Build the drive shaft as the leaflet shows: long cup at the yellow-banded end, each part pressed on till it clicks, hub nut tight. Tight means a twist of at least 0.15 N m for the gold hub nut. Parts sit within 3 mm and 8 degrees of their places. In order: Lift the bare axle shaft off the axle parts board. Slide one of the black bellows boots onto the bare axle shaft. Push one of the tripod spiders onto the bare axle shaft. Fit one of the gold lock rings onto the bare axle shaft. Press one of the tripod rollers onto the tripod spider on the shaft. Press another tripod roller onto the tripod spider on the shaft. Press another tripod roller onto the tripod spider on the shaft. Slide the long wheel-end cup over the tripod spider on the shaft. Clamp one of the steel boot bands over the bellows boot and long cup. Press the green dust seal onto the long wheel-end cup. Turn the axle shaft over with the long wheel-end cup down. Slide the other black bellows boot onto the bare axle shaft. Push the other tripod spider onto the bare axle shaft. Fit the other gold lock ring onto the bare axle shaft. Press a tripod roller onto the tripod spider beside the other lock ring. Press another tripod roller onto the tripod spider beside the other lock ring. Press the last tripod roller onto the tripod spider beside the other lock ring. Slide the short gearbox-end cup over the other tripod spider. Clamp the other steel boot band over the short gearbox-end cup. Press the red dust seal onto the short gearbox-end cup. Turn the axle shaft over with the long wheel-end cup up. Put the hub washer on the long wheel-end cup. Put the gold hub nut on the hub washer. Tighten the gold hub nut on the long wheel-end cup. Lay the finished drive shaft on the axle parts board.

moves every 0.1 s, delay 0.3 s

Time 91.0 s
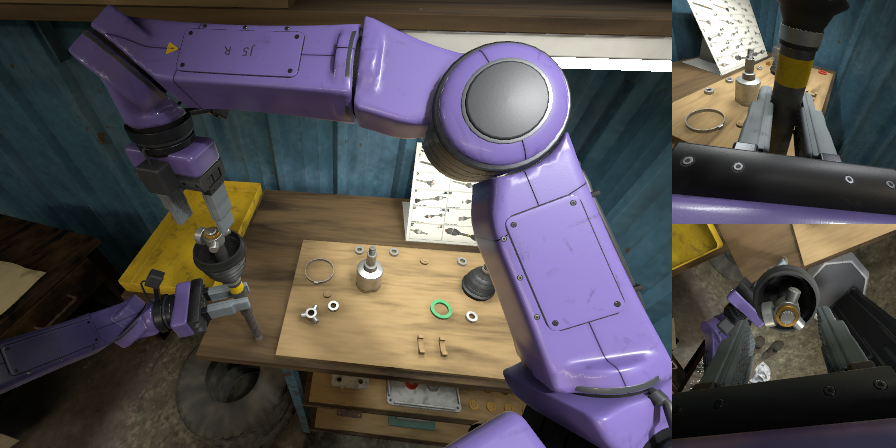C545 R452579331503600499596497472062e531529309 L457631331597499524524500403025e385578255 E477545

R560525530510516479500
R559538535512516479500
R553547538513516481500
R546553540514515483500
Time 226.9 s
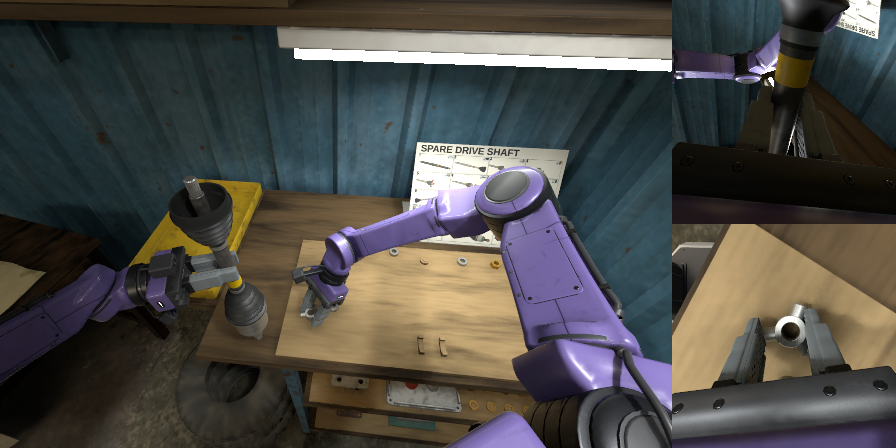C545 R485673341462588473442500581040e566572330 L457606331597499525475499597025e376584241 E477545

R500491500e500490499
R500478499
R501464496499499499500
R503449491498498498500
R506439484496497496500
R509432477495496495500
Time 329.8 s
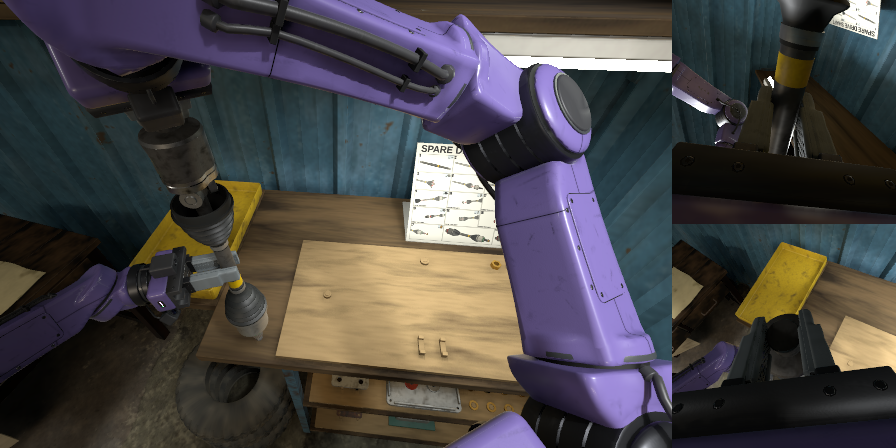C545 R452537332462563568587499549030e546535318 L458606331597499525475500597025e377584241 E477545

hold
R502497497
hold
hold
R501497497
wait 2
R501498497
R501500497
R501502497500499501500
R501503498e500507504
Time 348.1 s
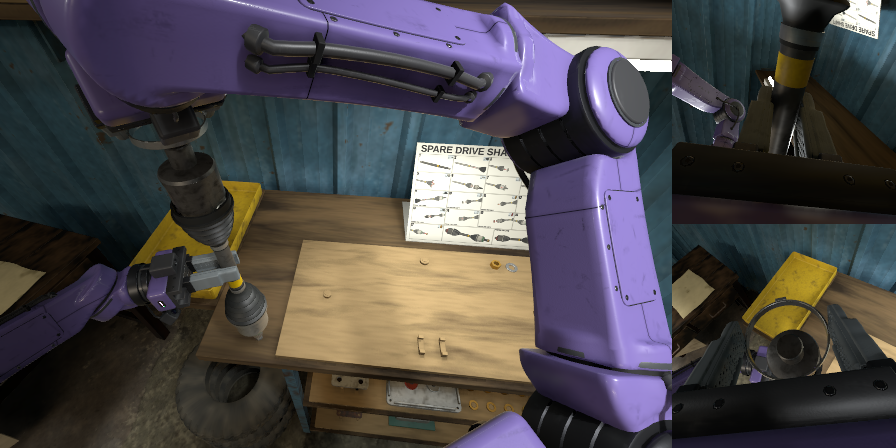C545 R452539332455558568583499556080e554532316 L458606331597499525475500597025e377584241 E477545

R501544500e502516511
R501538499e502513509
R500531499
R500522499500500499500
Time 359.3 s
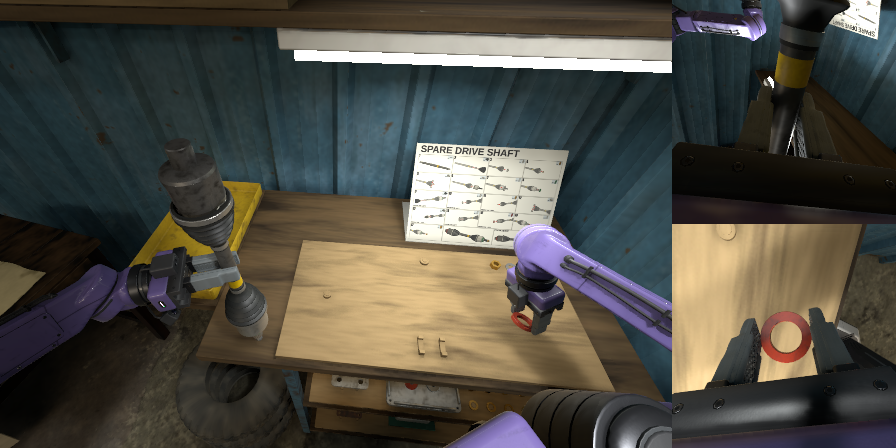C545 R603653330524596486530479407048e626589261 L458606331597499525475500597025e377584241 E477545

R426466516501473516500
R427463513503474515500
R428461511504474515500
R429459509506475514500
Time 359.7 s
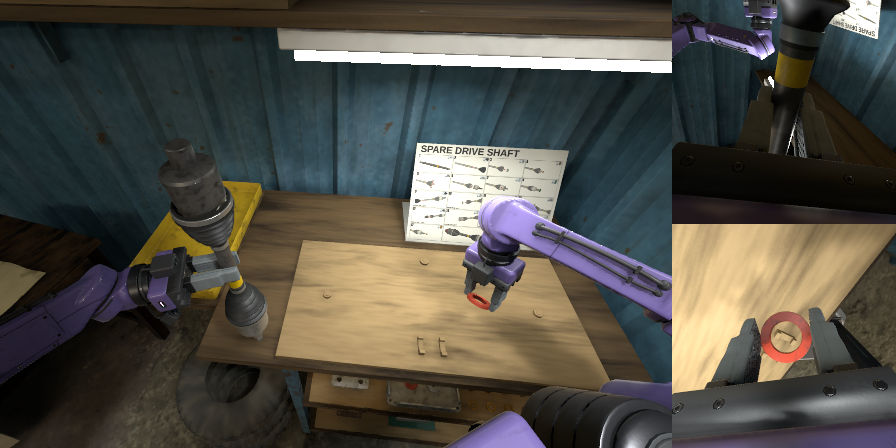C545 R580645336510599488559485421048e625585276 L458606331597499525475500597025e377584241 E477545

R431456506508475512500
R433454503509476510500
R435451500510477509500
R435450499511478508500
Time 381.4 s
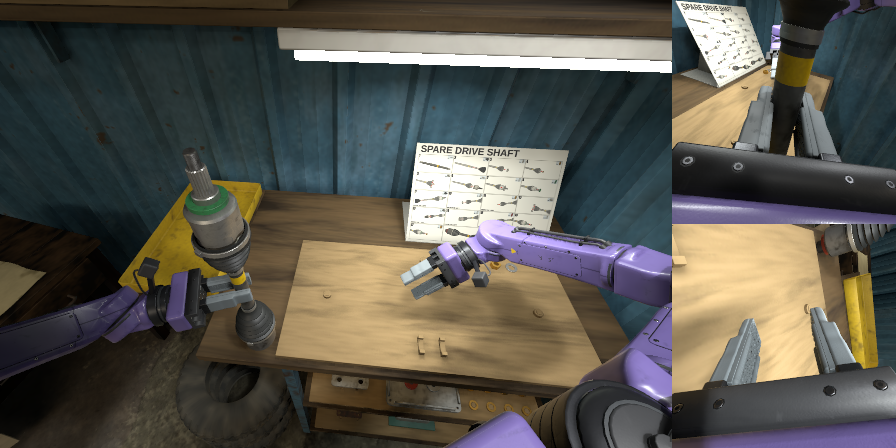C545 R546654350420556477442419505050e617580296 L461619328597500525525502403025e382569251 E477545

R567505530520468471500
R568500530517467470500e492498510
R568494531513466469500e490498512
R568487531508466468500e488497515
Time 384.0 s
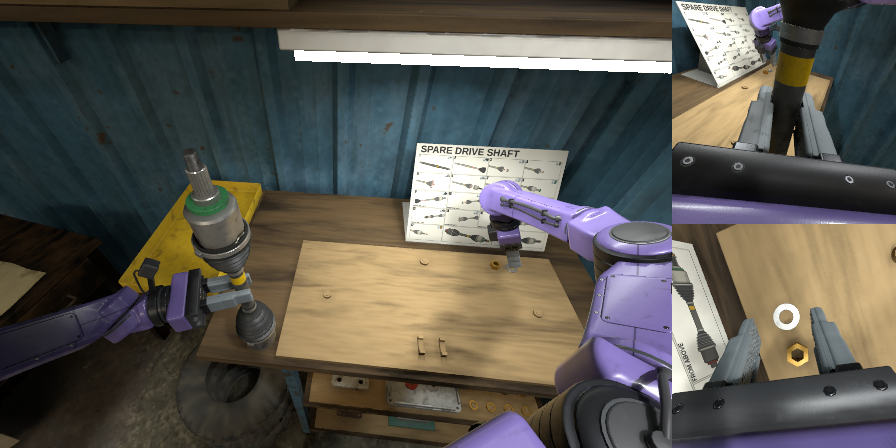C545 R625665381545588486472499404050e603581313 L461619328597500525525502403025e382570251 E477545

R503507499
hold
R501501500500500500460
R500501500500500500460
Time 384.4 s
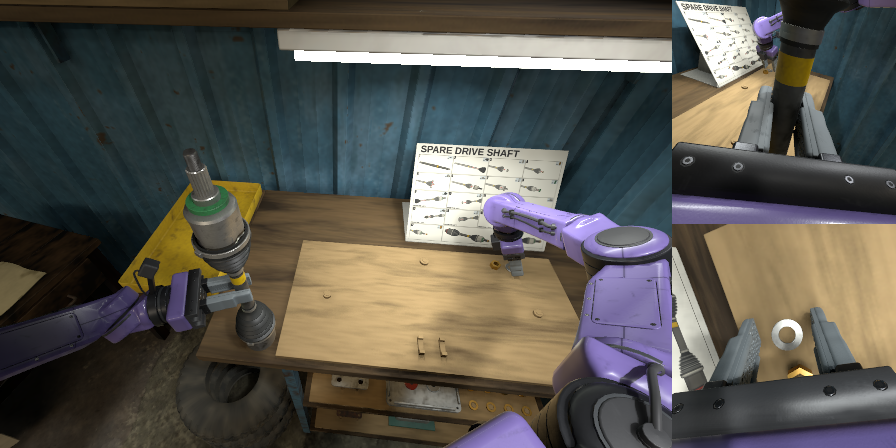C545 R630673380545588487473500404050e602584313 L461619328597500525525502403025e382570251 E477545

R500501500500500500460
R500501500500500500490 L501502499
R500500500500500500490
R500497500500500500490
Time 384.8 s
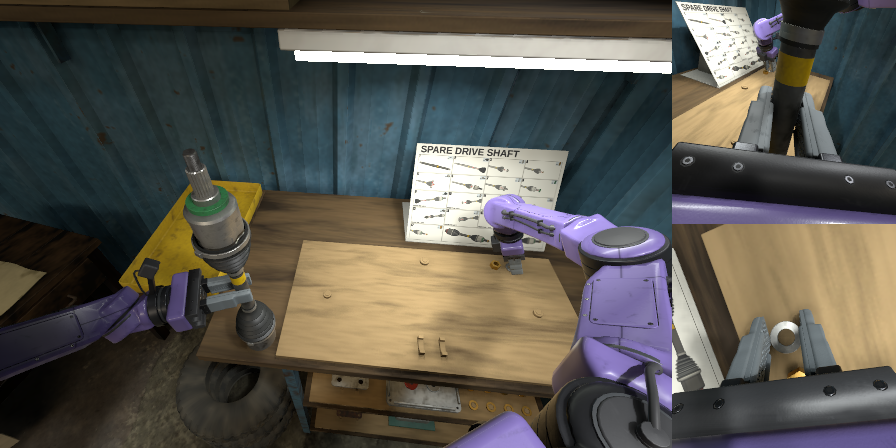C545 R630674380545588487473500404031e602584314 L461619328597500525525502403025e382570251 E477545

R500491500
R498480500500499501500
R493470498500497502500
R477466496500489508500
R458469494499481513500
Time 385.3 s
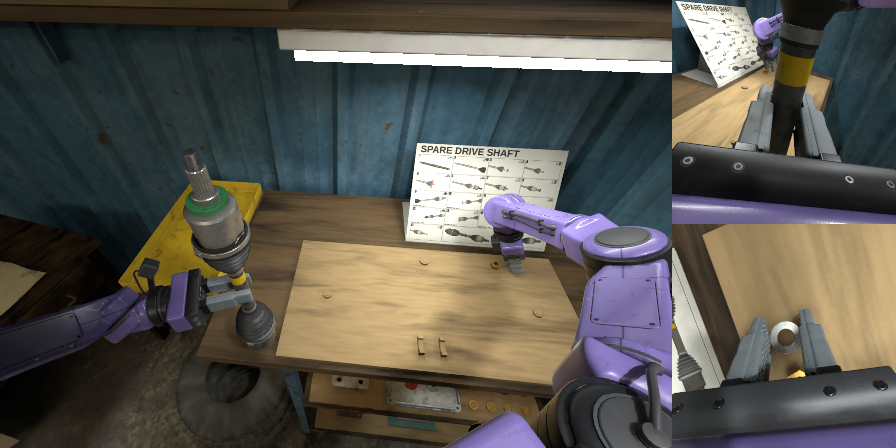C545 R630674380545588487473500404031e602584313 L461619328597500525525502403025e382570251 E477545

R439473491498473519500
R427476489498468522500
R421476487498465523500
R419475486499464522500
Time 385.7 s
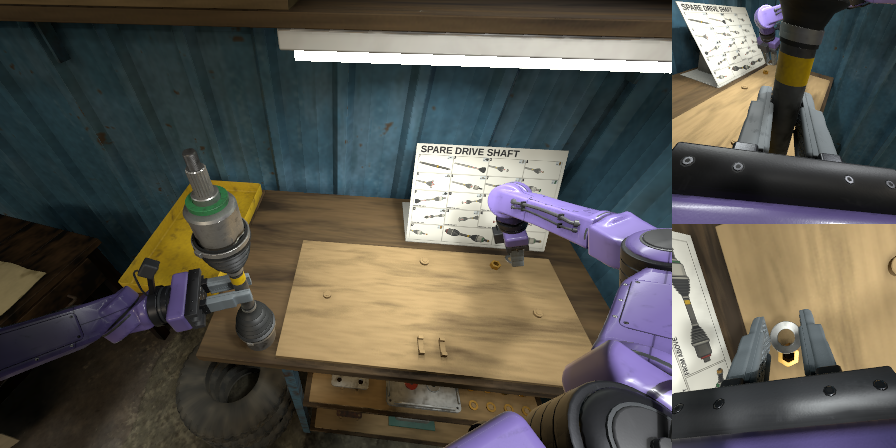C545 R623663379539592492484499401031e610578306 L461619328597500525525502403025e382570251 E477545

R420473485500464521500
R421471484500465519500
R423468482501466517500
R424466481503468516500
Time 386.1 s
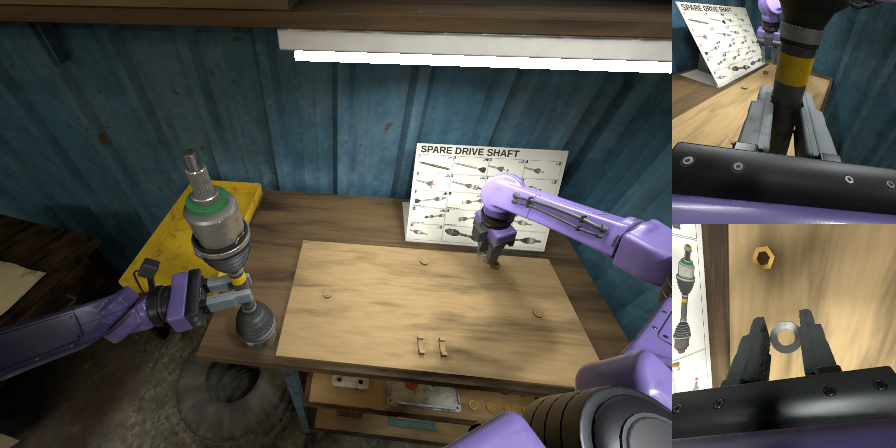C545 R597654375516599502524498403031e616577298 L461619328597500525525502403025e382570251 E477545

R426464480504469514500
R428461479505470513500
R430458478506470511500
R432456477507472510500
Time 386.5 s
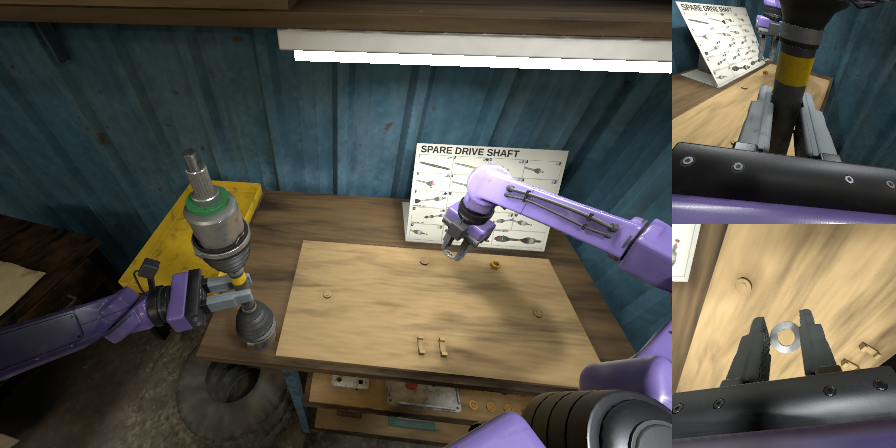C545 R570643369494600506561509421031e618576295 L461619328597500525525502403025e382570251 E477545

R435454476508473508500e492493514
R437452476509475507500e489491516
R439451475510476505500e486490519
R440449475510477504500
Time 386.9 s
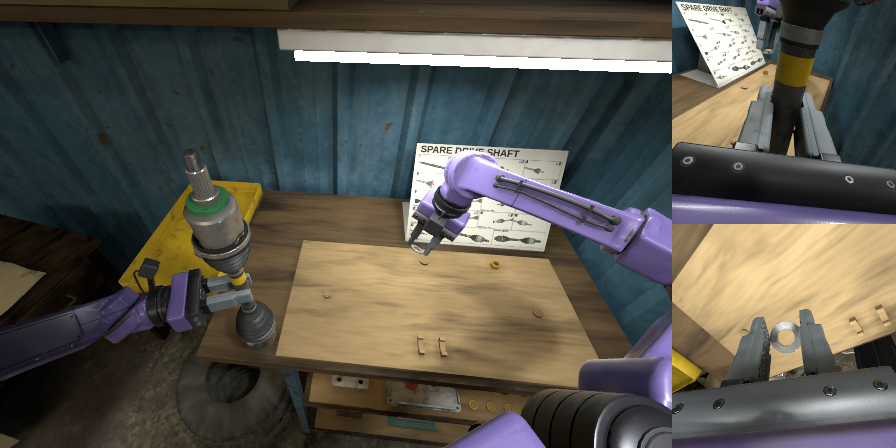C545 R546629362478597508582523448031e617574297 L461619328597500525525502403025e382570251 E477545

R442448474511478503500
R446446474511480501500
R448444473512481500500
R450443473513482499500
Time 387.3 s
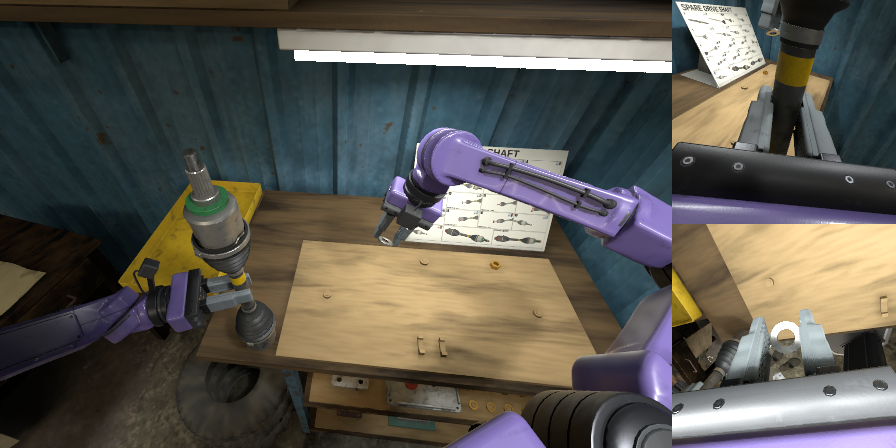C545 R527614355470595511591532474031e612571303 L461619328597500525525502403025e382570251 E477545

R451442473513482498500
R452442472513483498500e460465518
R454441472512484496500e456462515
R457440472512485494500
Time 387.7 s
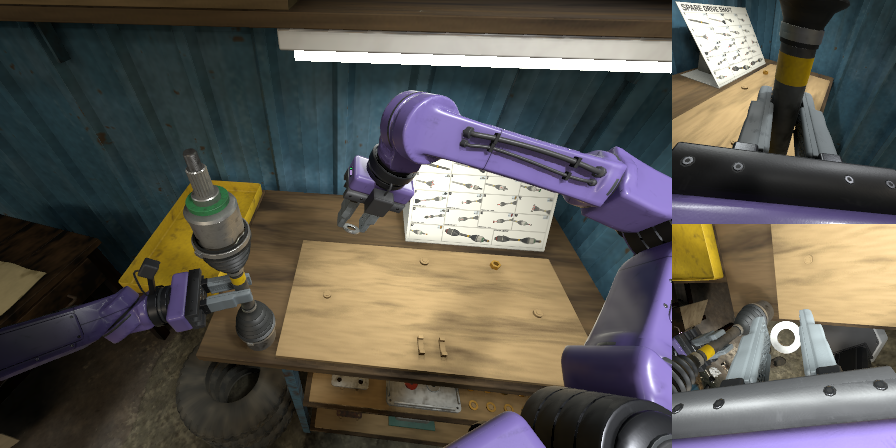C545 R505592344466592518594534505031e603562312 L461619328597500525525502403025e382570251 E477545

R459438472513485493500
R460438471513486492500
R460438471513486492500
R461439472513487492500e447457483
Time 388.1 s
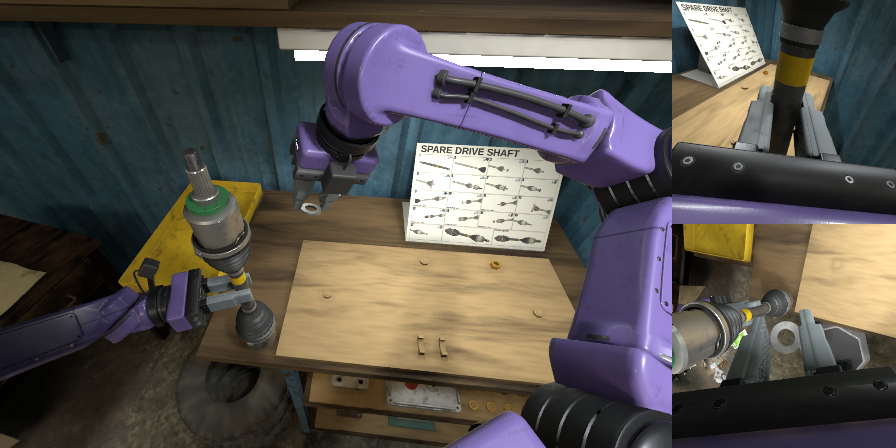C545 R491574336466591524592528525031e587548317 L461619328597500525525502403025e382570251 E477545

R462445476512488493500e449464481
R464455481511490494500e453473482
R469476491508493496500
R475495501505496498500
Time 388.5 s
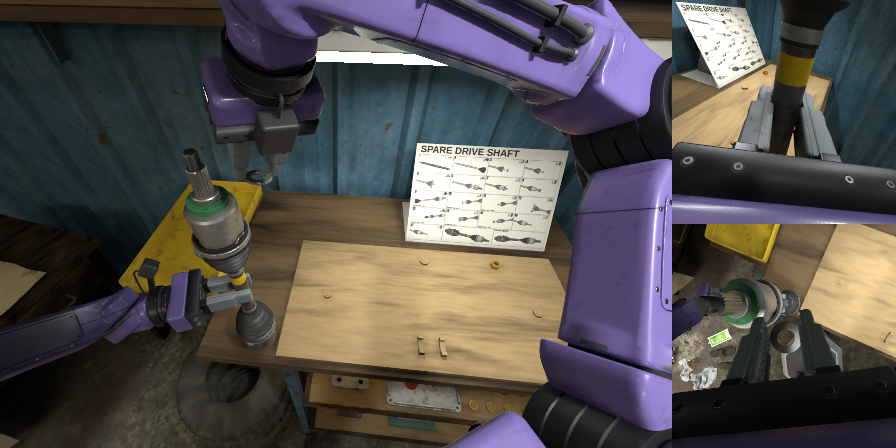C545 R475550325471590533588511547031e569531314 L461619328597500525525502403025e382570251 E477545

R484506507
R491507507
R496504504
hold
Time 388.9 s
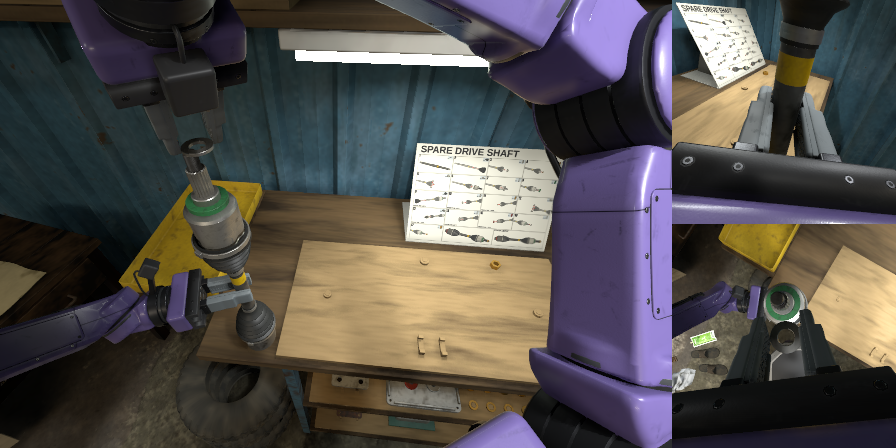C545 R463539320473588540583500556031e555523309 L461619328597500525525502403025e382570252 E477545

hold
hold
hold
hold
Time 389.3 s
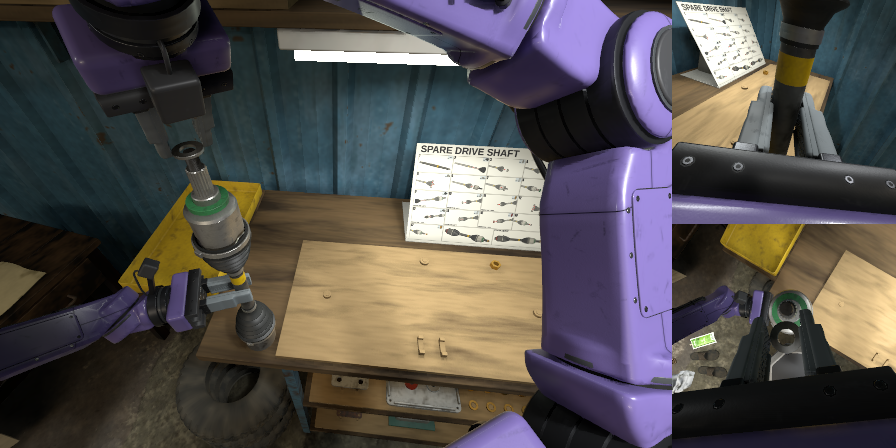C545 R460541322473587540583500556031e552524310 L461619328597500525525502403025e382570251 E477545

R500501501
R500501502
R498501504
R498501505
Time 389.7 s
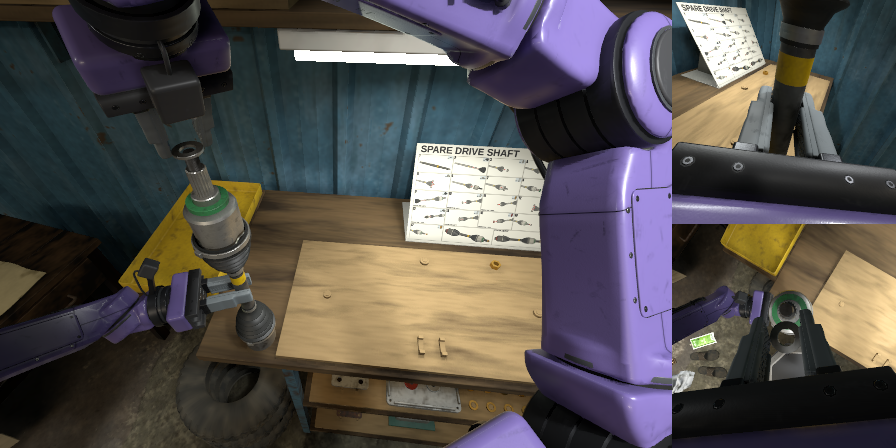C545 R460541322473587540583500556031e552524310 L461619328597500525525502403025e382570251 E477545

R497502506
R497502506
R497502506
R497502505
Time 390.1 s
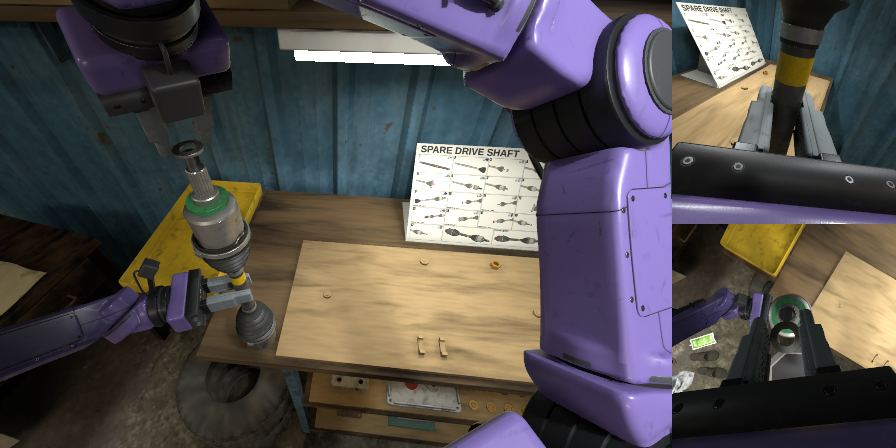C545 R460541323473587540583500556031e552525310 L461619328597500525525502403025e382570251 E477545

R497502505
R497502505501500501500
R498502506
R498502506
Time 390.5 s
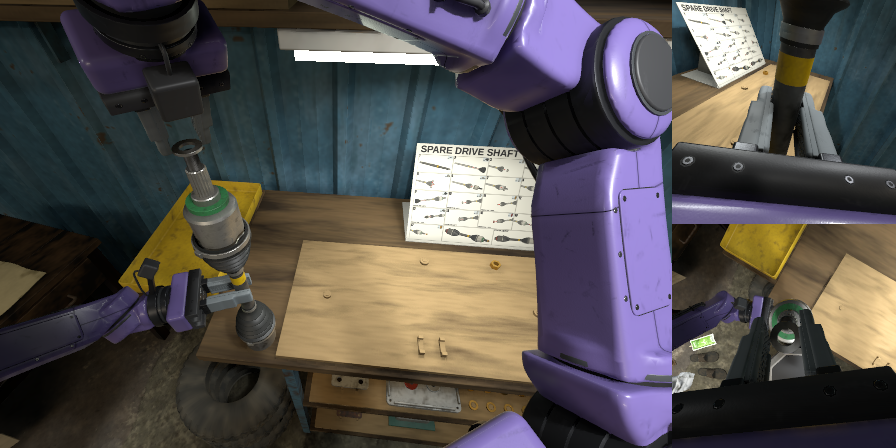C545 R458542325473587540583500556031e551525311 L461619328597500525525502403025e382570251 E477545

R498503505
R498504503
R499504502
R500504501
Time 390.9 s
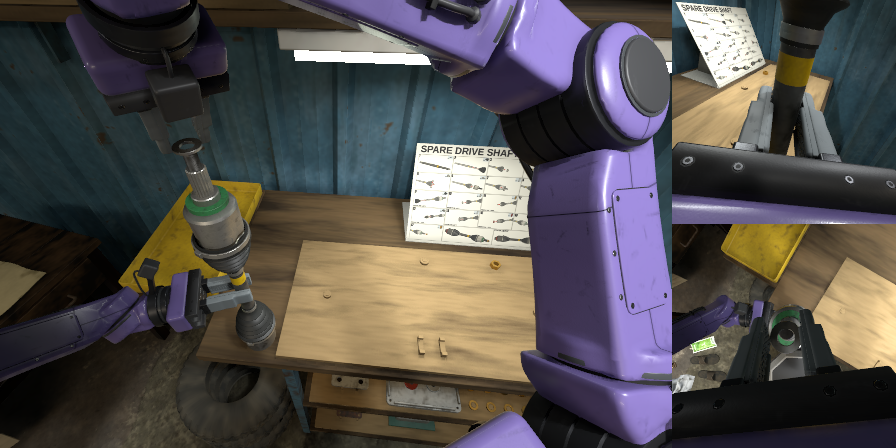C545 R458543327472587541583500556031e551526312 L461619328597500525525502403025e382570251 E477545

R501504500
R501504500
R500505500
R500506500
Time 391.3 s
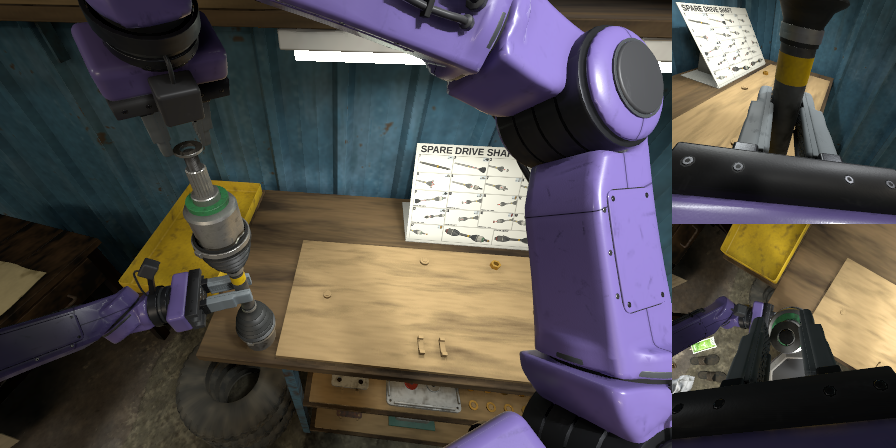C545 R457544328472587541583500556031e550527312 L461619328597500525525502403025e382570251 E477545

R500507500
R500506500
R500506500
R500506500e500505504
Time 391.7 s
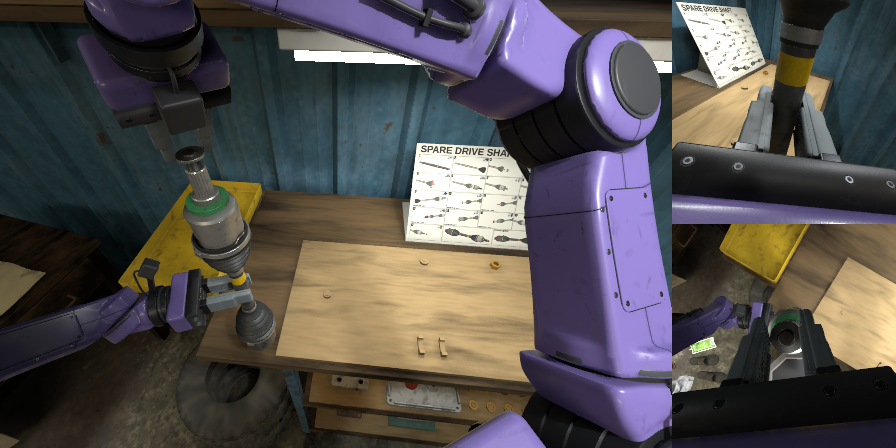C545 R457546328472587541583500556031e551528313 L461619328597500525525502403025e382570251 E477545

R501507500
R501507500
R500507500
R500506500
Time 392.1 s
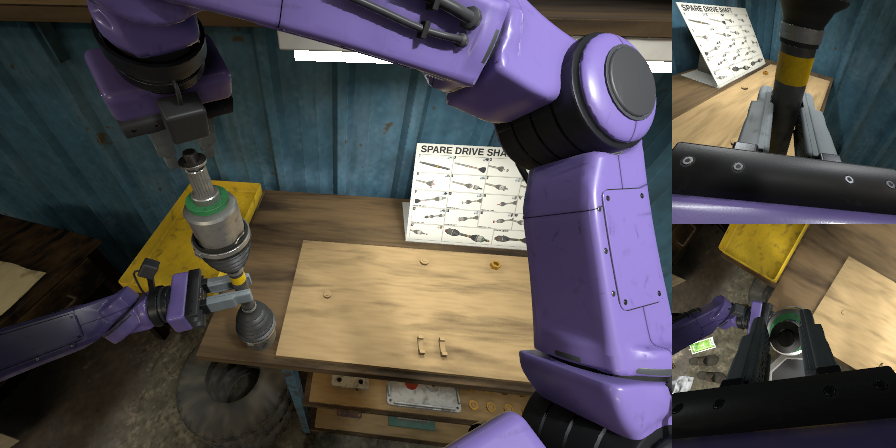C545 R457548328472587541583500556031e551529314 L461619328597500525525502403025e382570251 E477545

R500507500
R500500500 L500495500500500499500
hold
L500495501500500499500
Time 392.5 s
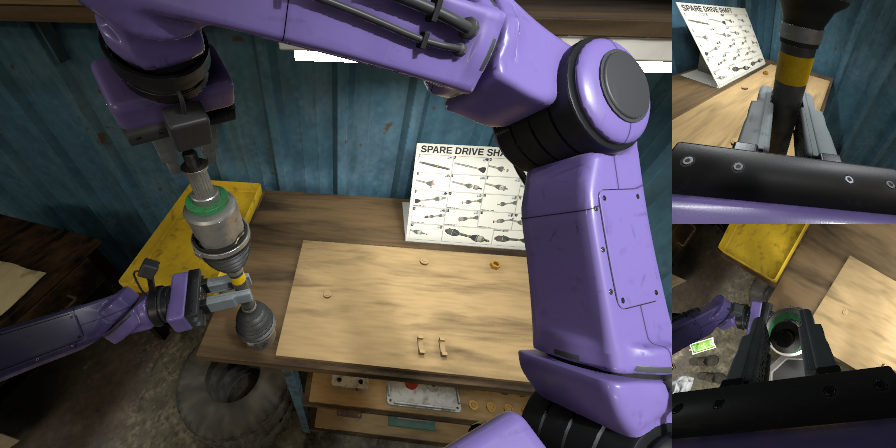C545 R457550328472587541583501556031e551530315 L461619328597500525525502403025e382570251 E477545

hold
hold
hold
R502500498500500500515
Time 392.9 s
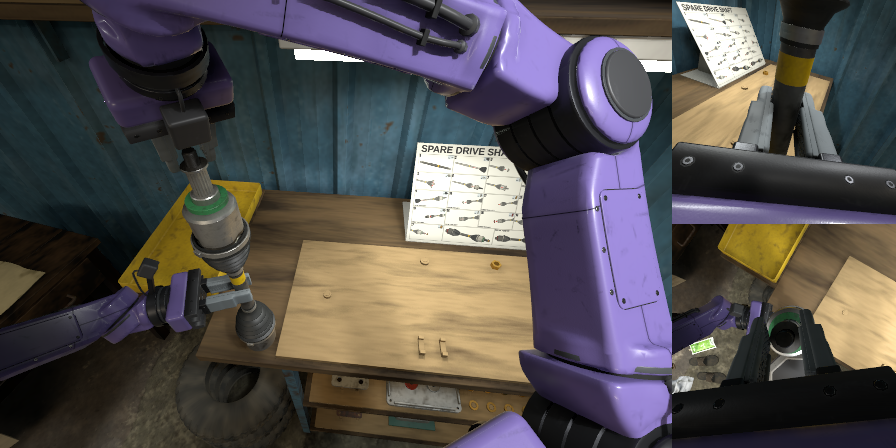C545 R457550328472587541583501556031e552529314 L461618328597500525525501403025e382570250 E477545

R501500499
hold
hold
R502497495
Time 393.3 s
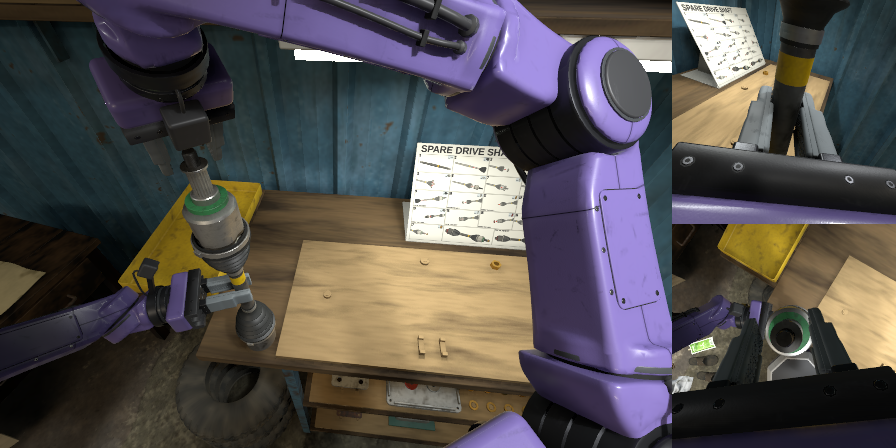C545 R457550328472587541583501556046e552529314 L461618328597500525525501403025e382570250 E477545

R504495493
R509489487
R515482479499500500500
R520479470494500503500
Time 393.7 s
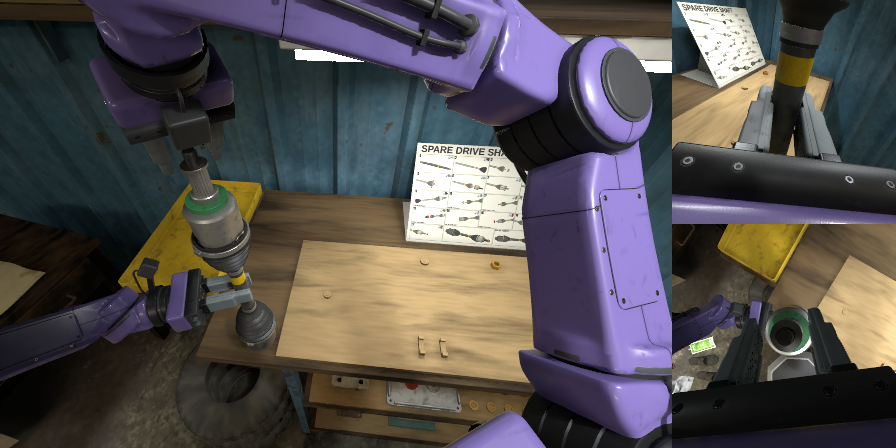C545 R457550328472587541583501556046e552529314 L461619328597500525525501403025e382570250 E477545

R524483462486502507500e525496496
R526491457477503512500e533506503
R526498454468505515500e539516510
R522501451462505517500
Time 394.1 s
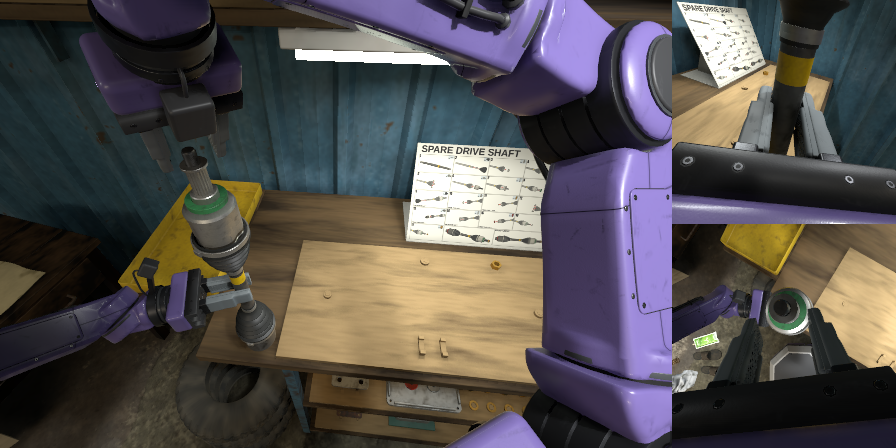C545 R462544321470588537583504556046e555526311 L461619328597500525525501403025e382570250 E477545

R516501448458505516500
R509497447457505515500
R503493448456505514500
R499488452456506513500
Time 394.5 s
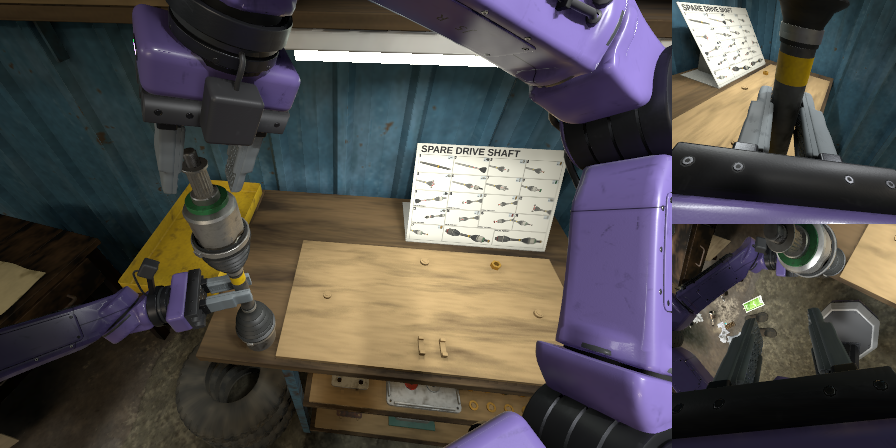C545 R469543308457590511582534546046e567530313 L461619328597500525525501403025e382570250 E477545

R496483458455507511500e514527511
R493478465455508509500e510525510
R491476472455509507500e508525510
R489474481455510506500
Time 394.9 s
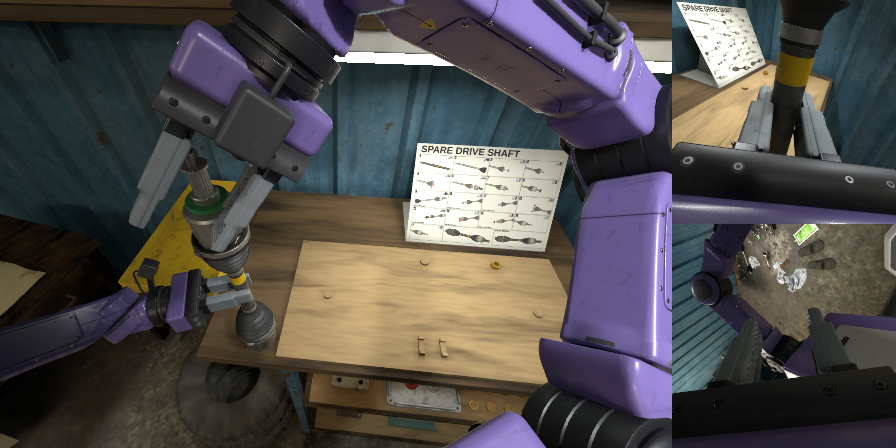C545 R470541289440572467574566509046e577539317 L461619328597500525525501403025e382570251 E477545

R487474491456512504500
R485473501456513503500
R483474508456514502500
R483477516456515501500
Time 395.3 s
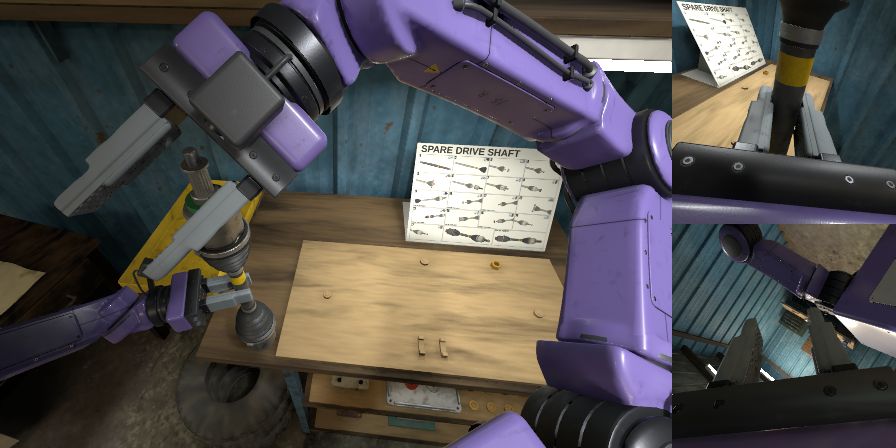C545 R467534281431546445568567470046e580547320 L461619328597500525525501403025e382570250 E477545

R482482524456515499500
R482487534457516497500
R481493542458517496500
R482497547458518495500
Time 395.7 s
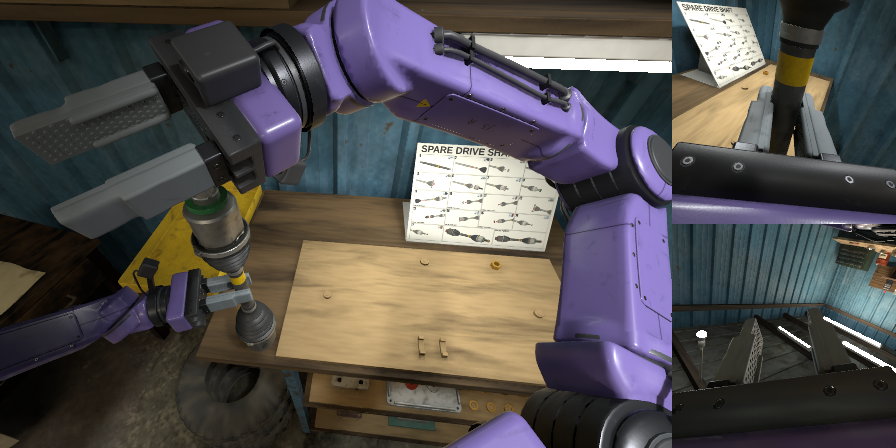C545 R461524284419510443557537426046e582552321 L461619328597500525525501403025e382570250 E477545

R483502550458518494500
R486508553459518494500
R489517558459519493500
R492525562460520493500
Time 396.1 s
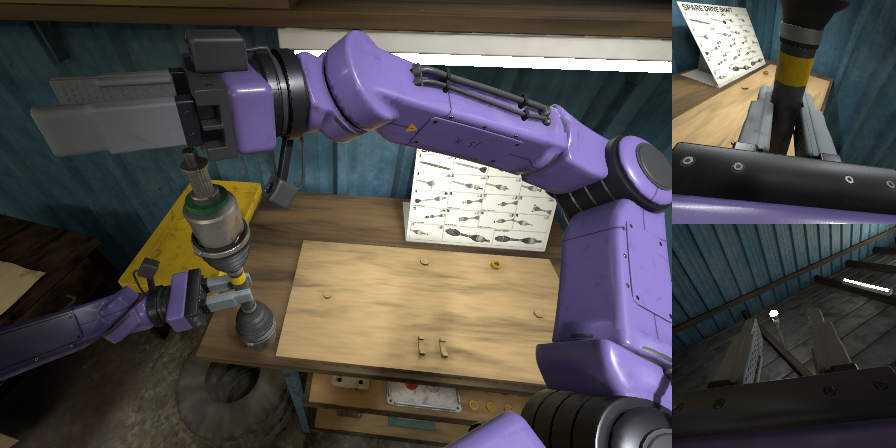C545 R454522300409489461540490409046e584555322 L461619328597500525525501403025e382570250 E477545

R495531564460521492500
R497535565460521492500
R500538565460521492500
R505542563461522492500
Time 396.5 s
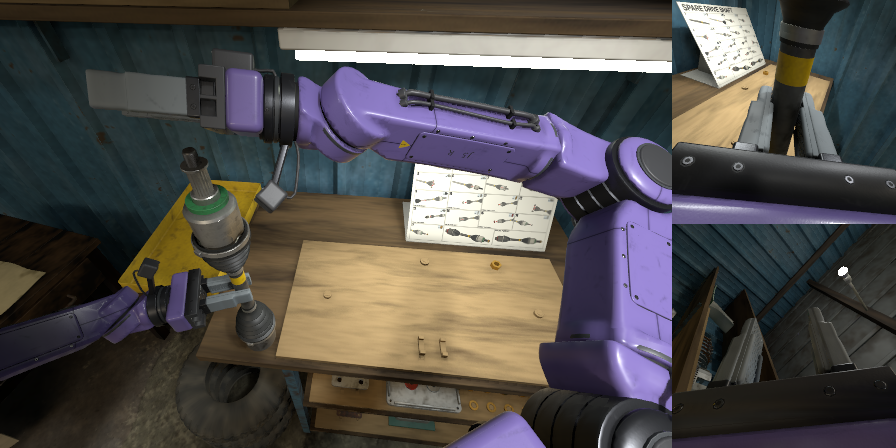C545 R450528321402484490518444419046e585555321 L461619328597500525525501403025e382570250 E477545

R512547561462523493500
R520551559463524494500
R526555558464524494500
R529557556464525494500
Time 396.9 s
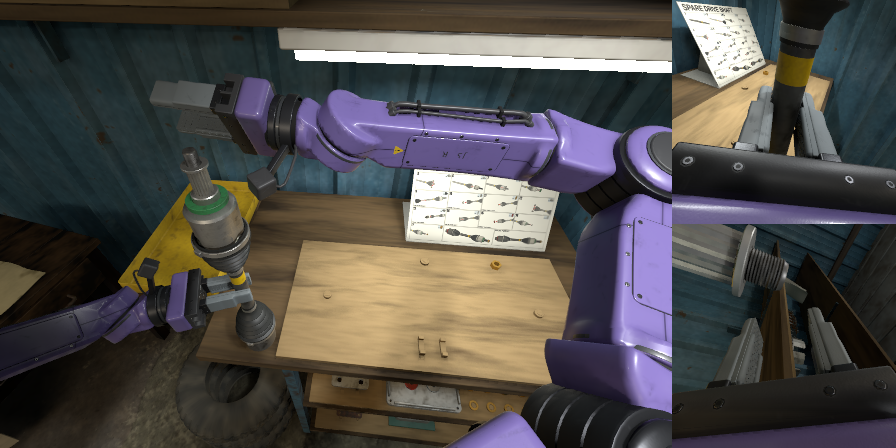C545 R450542344402496520495412454046e586551319 L461619328597500525525501403025e382570250 E477545

R530558555464525494500
R534558551465526495500e493487497
R539556547466527496500e496492498
R548554541468528498500
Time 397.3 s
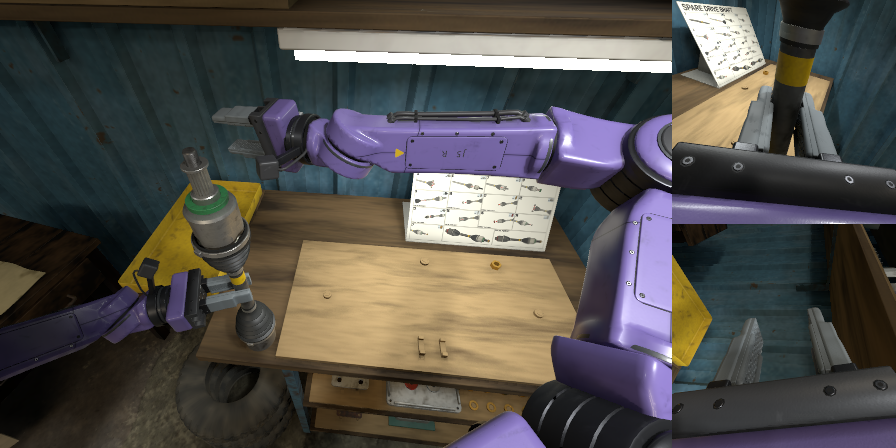C545 R458562365412517544482402500046e587547316 L461619328597500525525501403025e382570250 E477545

R555551537469530499500
R560550533470531500500
R562550531471531500500
R562550529472531500500
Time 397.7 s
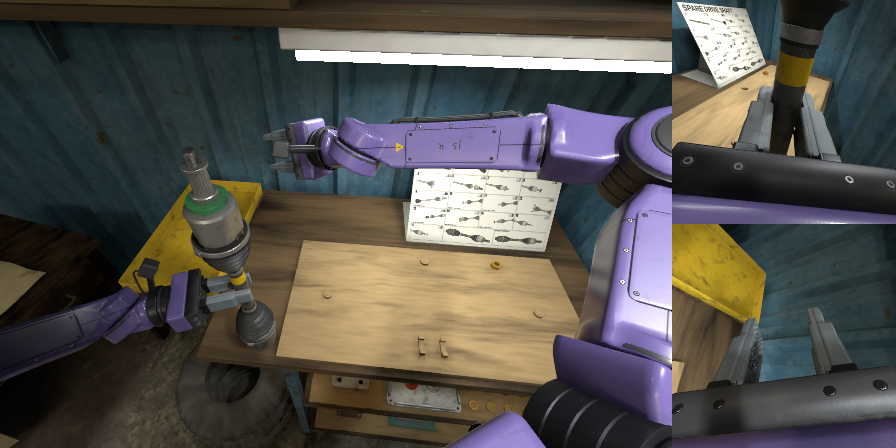C545 R472582382430541558486412545046e586544316 L462619328597500525525501403025e383570250 E477545

R562549527472532500500
R564545523473533502500
R569540517475535503500
R574536511478537504500
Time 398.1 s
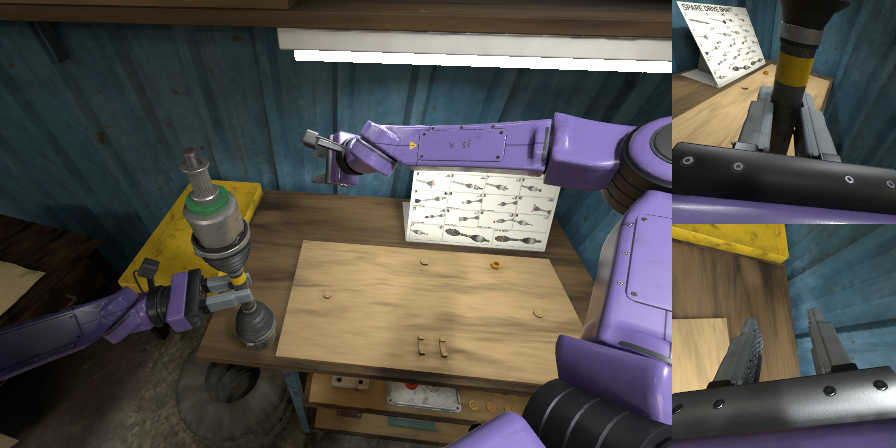C545 R493600393452562562509434574046e589546315 L461619328597500525525501403025e382570250 E477545

R577531506480538505500
R578529503481539505500
R578528502482539505500
R578528501482539505500
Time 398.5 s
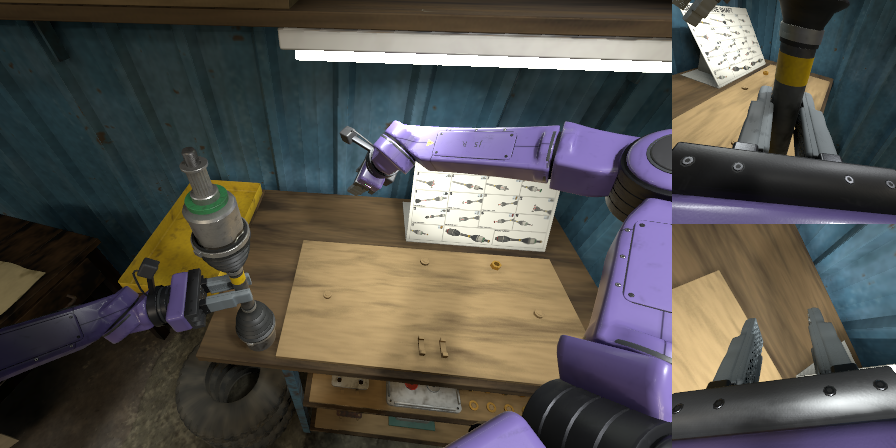C545 R517615400475579556545459579046e592550315 L461619328597500525525501403025e382570250 E477545

R578527500482540505500
R577526496483540506500
R575524491485541506500
R574522484487542507500
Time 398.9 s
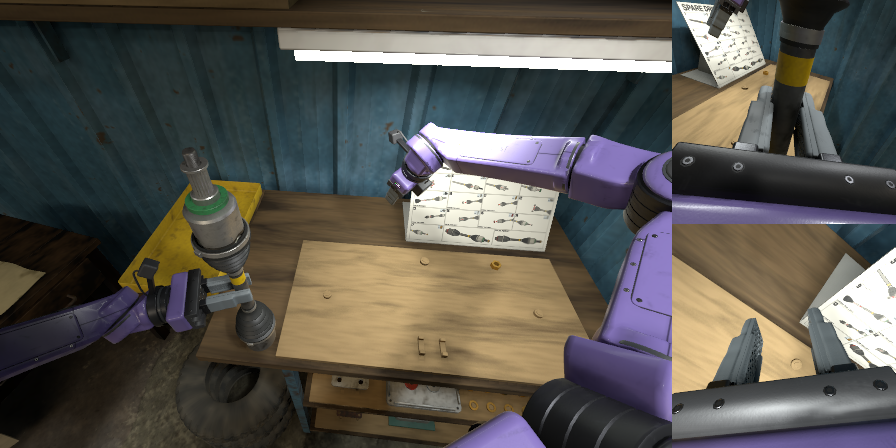C545 R544625401492589544580479556046e598554312 L461619328597500525525501403025e382570250 E477545

R573520479489543507500
R572519475489544506500
R570518474490544506500
R569518474490544506500
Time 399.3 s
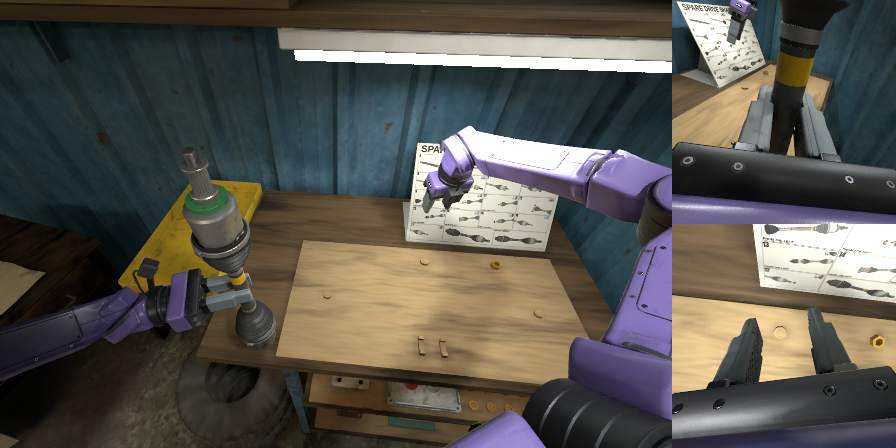C545 R567633399502596529598493519046e603558310 L461619328597500525525501403025e382570250 E477545

R569518474490543506500
R566519475490542506500
R561521477491539506500
R549525481493531504500
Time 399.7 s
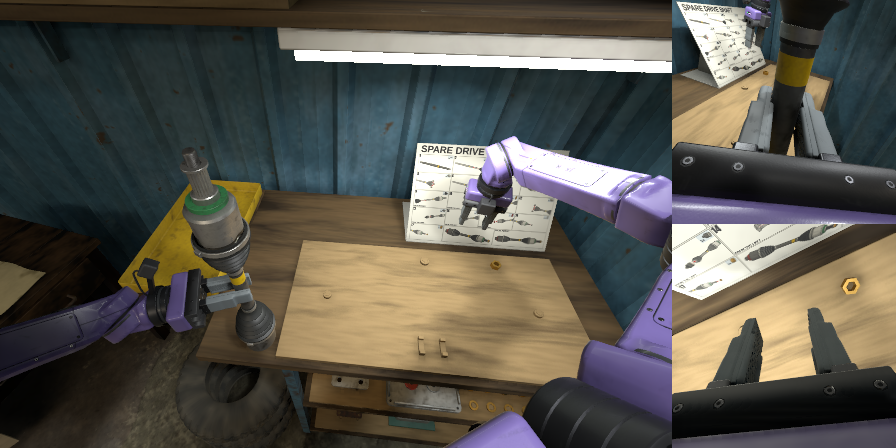C545 R594641389505599513592501460046e611565303 L461619328597500525525501403025e382570250 E477545

R532530487496520502500
R517529493498510501500
R507522496
R502512498
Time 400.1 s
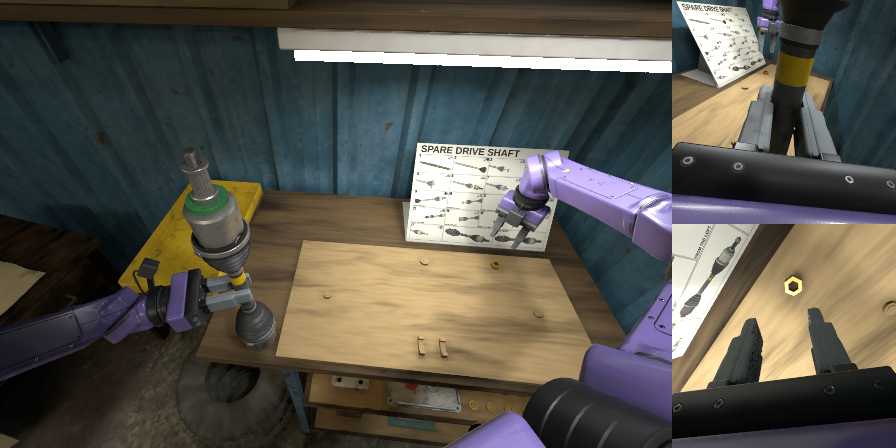C545 R612648383501600501568501427046e614570300 L461619328597500525525501403025e382570250 E477545

hold
hold
hold
hold
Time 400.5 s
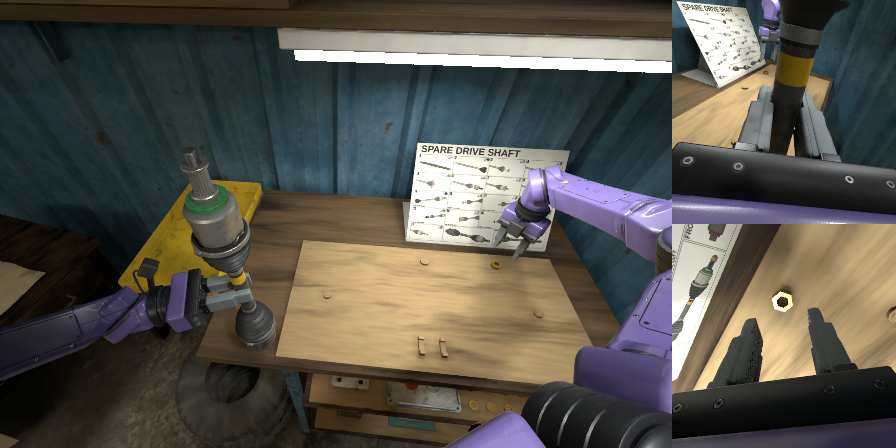C545 R617657381500600499561500421046e612571303 L461619328597500525525501403025e382570250 E477545

hold
hold
R501498497
hold
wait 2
